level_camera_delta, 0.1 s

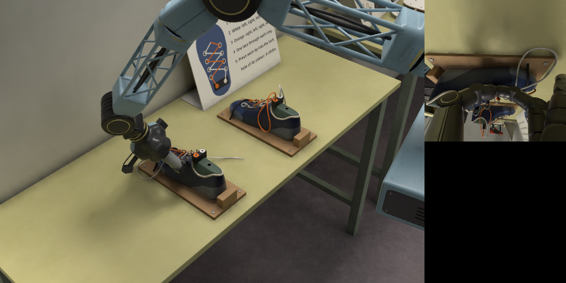R -125 1015 1142, 41 86 30, -67 6 74, 0, tips 0 -10 156, 30 121 160, 0 9 159, -30 121 160. Base. Camera 1087, -1 63 77, 100 2 0

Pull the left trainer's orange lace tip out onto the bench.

R493499490499499501501t500511492i500492506m500479485r500492506 B500500500
